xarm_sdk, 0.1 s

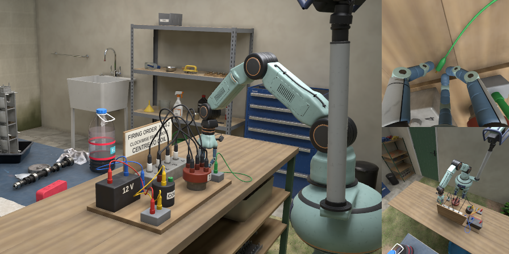R 552 -177 883, 3 3 -100, -66 75 0, 20, tips 0 -34 147, 8 5 147, -9 5 147. Base. Camera -240 1413 1491, 47 -85 -24, -87 -49 3
arm.set_servo_cartesian([551.7, -177.4, 882.9, 179.9, 2.2, -138.6])
arm.set_gripper_position(117)
arm.move_thumb(0.0, -33.9, 146.7)
arm.move_index(8.3, 4.7, 146.8)
arm.move_middle(-8.8, 4.5, 146.9)
base.move(0.0, 0.0, 0.0)

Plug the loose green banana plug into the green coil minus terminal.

arm.set_servo_cartesian([551.2, -176.6, 865.5, 180.0, 1.5, -137.7])
arm.set_gripper_position(120)
arm.move_thumb(0.0, -34.1, 146.9)
arm.move_index(8.4, 4.8, 146.8)
arm.move_middle(-8.8, 4.6, 146.9)
base.move(0.0, 0.1, 0.0)
